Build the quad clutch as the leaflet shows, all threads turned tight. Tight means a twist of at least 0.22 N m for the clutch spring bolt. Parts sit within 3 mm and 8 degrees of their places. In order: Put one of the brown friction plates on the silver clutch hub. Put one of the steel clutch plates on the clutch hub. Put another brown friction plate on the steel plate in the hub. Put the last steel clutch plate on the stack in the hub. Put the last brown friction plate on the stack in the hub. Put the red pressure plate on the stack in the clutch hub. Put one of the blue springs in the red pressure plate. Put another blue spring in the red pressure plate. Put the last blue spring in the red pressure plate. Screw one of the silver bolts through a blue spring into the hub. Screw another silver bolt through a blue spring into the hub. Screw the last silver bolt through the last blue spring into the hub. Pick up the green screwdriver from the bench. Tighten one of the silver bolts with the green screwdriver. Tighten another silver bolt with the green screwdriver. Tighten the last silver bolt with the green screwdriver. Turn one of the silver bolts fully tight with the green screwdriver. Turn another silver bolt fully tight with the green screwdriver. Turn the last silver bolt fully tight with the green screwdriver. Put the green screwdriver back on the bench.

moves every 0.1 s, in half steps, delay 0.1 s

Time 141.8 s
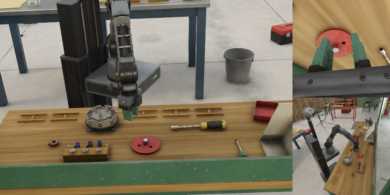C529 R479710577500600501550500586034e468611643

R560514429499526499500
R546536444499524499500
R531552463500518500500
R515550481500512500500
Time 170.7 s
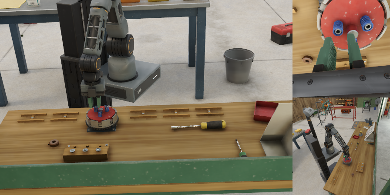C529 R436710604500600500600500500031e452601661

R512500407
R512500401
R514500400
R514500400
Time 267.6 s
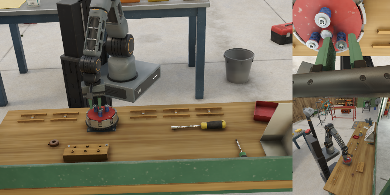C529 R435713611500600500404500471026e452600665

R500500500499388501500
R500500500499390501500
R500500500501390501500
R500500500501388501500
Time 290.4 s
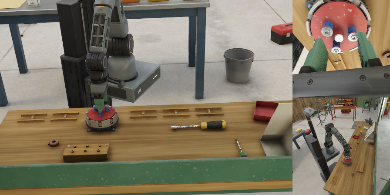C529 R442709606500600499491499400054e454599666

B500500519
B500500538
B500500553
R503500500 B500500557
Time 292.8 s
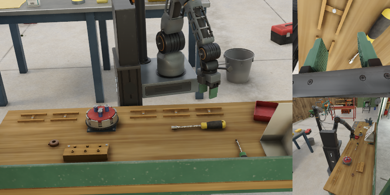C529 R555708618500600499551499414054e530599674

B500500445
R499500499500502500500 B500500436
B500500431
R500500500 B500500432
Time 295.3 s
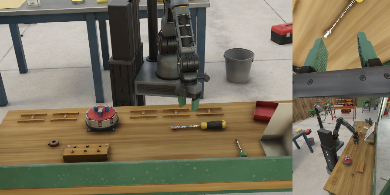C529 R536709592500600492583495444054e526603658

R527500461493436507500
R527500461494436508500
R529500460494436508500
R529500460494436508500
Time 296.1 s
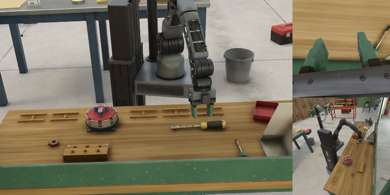C529 R548709575501599483593506536054e531609648

R527500461492438512500
R529500460492436512500
R529500460492436515500
R527500461492436515500
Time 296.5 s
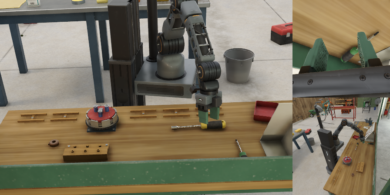C529 R554709566501598478566516574054e534613644

R527500461492438515500
R527500461492438515500
R527500461494438517500
R527500461492438518500
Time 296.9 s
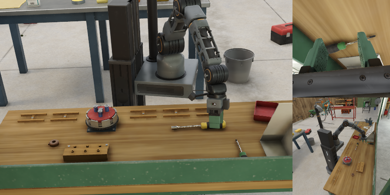C529 R559709558501597474523525594054e537617639

R529500460492436518500
R527500461494438520500
R527500461494440520500
R527500461492438521500
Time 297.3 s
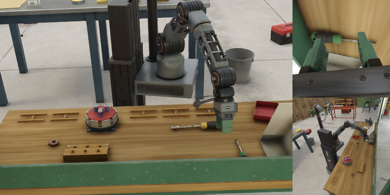C529 R565710549501595470474529592054e540623635

R527500461492440521500
R527500461492440521500
R527500461493438522500
R527500461493440522500
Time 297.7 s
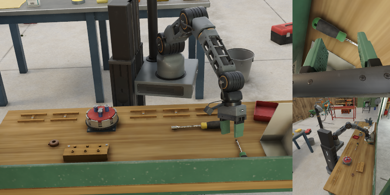C529 R571710541501594465433526569054e543629630

R527500461492440524500
R527500461492440524500
R527502461492440524500
R527510464492444524500
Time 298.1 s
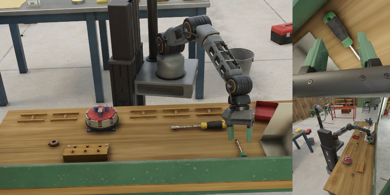C529 R577710533501592461406515531054e546638626

R522534471493452522500
R515554478495464518500
R508554488498478510500
R503540494498490504500
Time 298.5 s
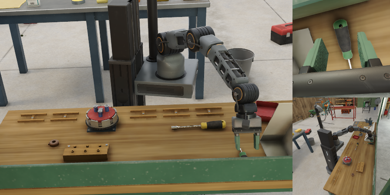C529 R581718527501591458400501499054e549648622

R500520500
hold
hold
hold
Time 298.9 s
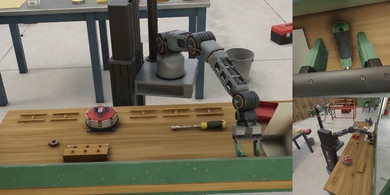C529 R581722527501591458400500497054e549649622

R500514500
R501530501
R501538501
R501536501
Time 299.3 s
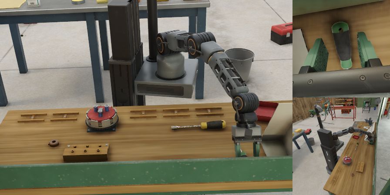C529 R582726527501591458400500497054e550652621

R500530500
R500526500
R500516500
hold
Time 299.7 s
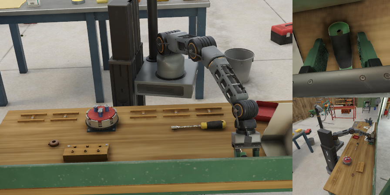C529 R582732527501591458400500497054e550655621

hold
R500500500500500500460
R500500500500500500460
R500500500500500500460
hold
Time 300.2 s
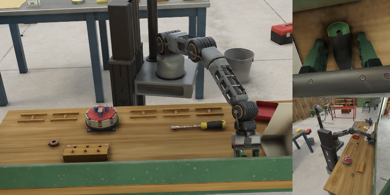C529 R582732527501591458400500497045e550655621

R500498500500500500460
R500498500500500500464
hold
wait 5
R500484500
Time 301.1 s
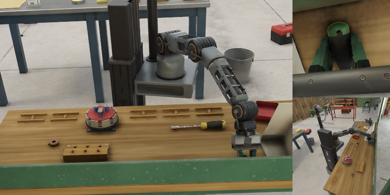C529 R582732527501591457400500497033e550655621

R500466503
R492446512500506500500
R483438523501514499500
R470450544501528499500
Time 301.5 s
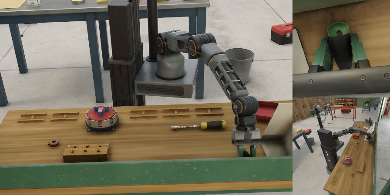C529 R581724529500590457400500500033e549646623

R456468565501540501500
R450482576501548501500
R449490577500548500500
R456506565500540500500
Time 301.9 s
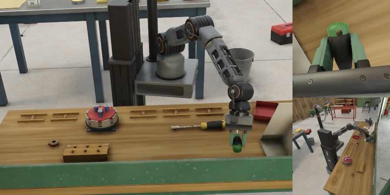C529 R571717542488591459404500529033e547630631

R468522551503532500500
R483542529503518500500
R493554510501508501500
R497550503
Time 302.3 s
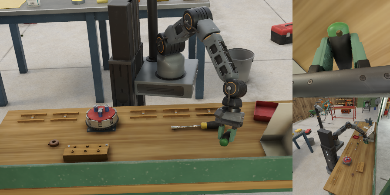C529 R566723551481591463412500547033e547629632

R500538500500500500500
R501524501
R500518500500500500513
R500512500
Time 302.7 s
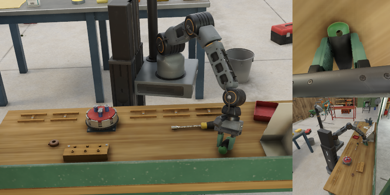C529 R565731551480591463412500547033e548633630

hold
hold
hold
hold
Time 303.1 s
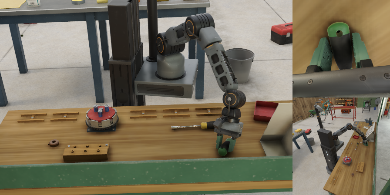C529 R565732551480591463412500547046e548633630

R500500500501500499500
R500500503509500495500
R501502504520500489500
R501502504533500483500
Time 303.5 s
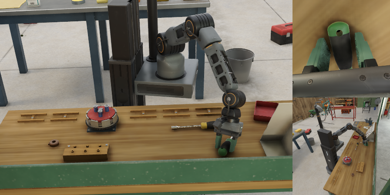C529 R565732552482593467412500547046e547634629

R504502507542500478500
R504502510551500472500
R508502512555498468500
R508502512552498468500
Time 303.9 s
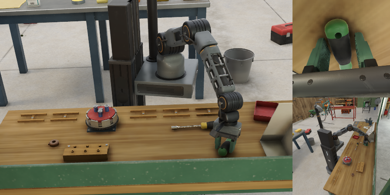C529 R566732553499600499412499548046e542642622

R507500510545500475500
R504500507533500483500
R501500504522500488500
R500500503510500493500
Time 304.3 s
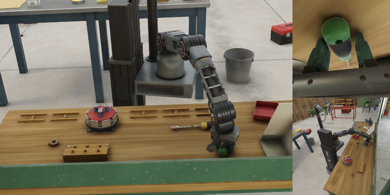C529 R567732555515595528412500547046e539655617

hold
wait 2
R500500500500500500460
R500500500500500500460
R500500500500500500460
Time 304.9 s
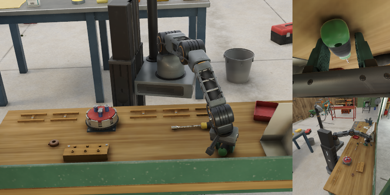C529 R567732555517593531412501547045e539656617

R500500500500500500460
R500500500500500500465
hold
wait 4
R500482500
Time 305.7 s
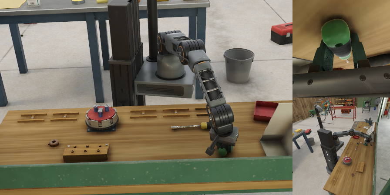C529 R567732555517593531412500547033e539656617

R500462500
R494436503499502501500
R484422506496502504500
R460418515488504508500
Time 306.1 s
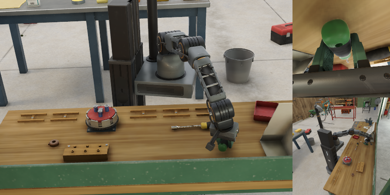C529 R567723555517594530412500548033e538647619

R435428524483506511500
R417442531477508513500
R410454532474510516500
R404460534474510519500
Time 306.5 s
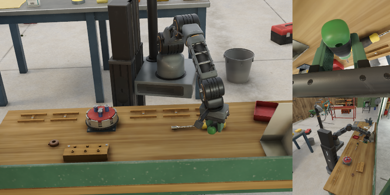C529 R552709560510598515415501552033e531624632

R404460534475510520500
R404460534474510522500
R404460534474510522500
R402460536474510522500
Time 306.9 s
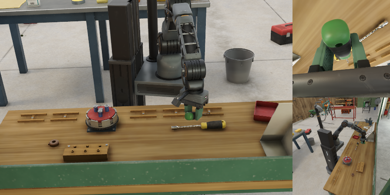C529 R532700568496600494419500558033e524609647

R401460534475512520500
R402460533475512520500
R402460533475510523500
R401460534476510525500
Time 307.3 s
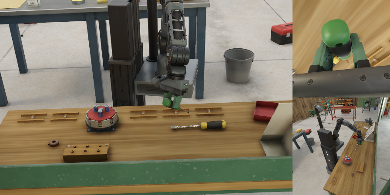C529 R513693574482596478423500564033e521602659

R401458534476512525500
R400458533476512525500
R401458534476512525500
R400458533476512525500
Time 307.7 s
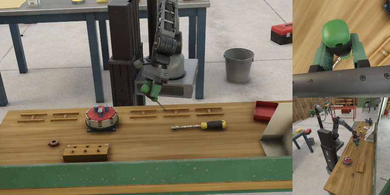C529 R490683583462585462429499570033e518597675

R400456533478510526500
R400456533478510526500
R398456534478512526500
R401456534479512527500
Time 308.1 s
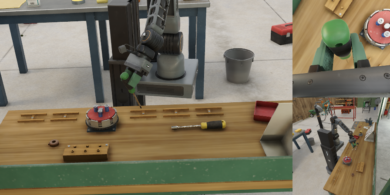C529 R468674590445569452434500575033e518596684

R402456533479512527500
R408458530481512526500
R414466528483510523500
R433486521488508519500
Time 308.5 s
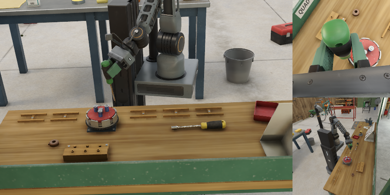C529 R448665597430550449440499580033e518596686

R450508516491506514500
R473522506494504508500
R490526501
R499518499
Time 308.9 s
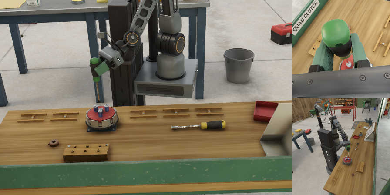C529 R440668600425541448443499582033e514596682

hold
R500500500
hold
R500500500500498500500
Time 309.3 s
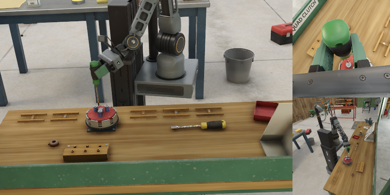C529 R440669600425541449443499582033e514596681

R501502499499494501500
R503504500499490501500
R506506500499486501500
R506506500500486500500
